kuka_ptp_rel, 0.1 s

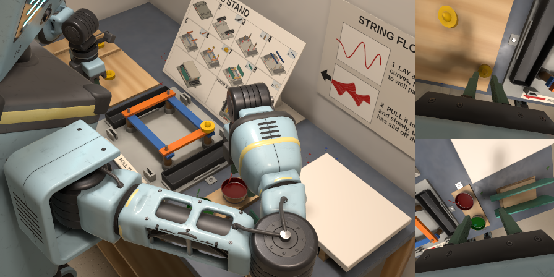R joints 113 71 -80 128 92 -95 76, 394 -317 147, 0 0 -100, -33 -94 0, 62. L joints 102 58 -85 127 79 -89 61, 400 242 61, 1 0 -100, -14 -99 0, 28. Torso joints 400. Base. Camera -193 -803 995, 51 51 -69, 71 -71 -1

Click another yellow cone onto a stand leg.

L: PTP_REL {A1 -0.55, A2 -0.02, A3 -0.25, A4 -0.15, A5 -0.66, A6 0.42, A7 -0.07}
